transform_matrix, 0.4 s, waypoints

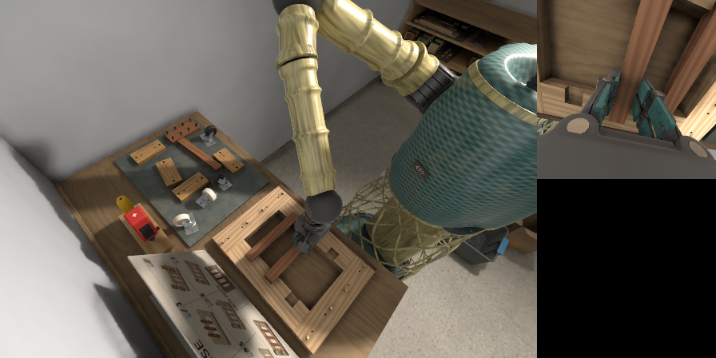R 566 45 914, 1 1 -100, 42 -91 0, 29. Base. Camera 821 259 1652, -25 -52 -81, -94 33 8
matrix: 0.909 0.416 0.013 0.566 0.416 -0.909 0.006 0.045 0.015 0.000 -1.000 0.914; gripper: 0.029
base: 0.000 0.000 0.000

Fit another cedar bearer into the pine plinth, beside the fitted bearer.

matrix: 0.909 0.416 0.014 0.567 0.415 -0.910 0.007 0.044 0.015 -0.001 -1.000 0.904; gripper: 0.000
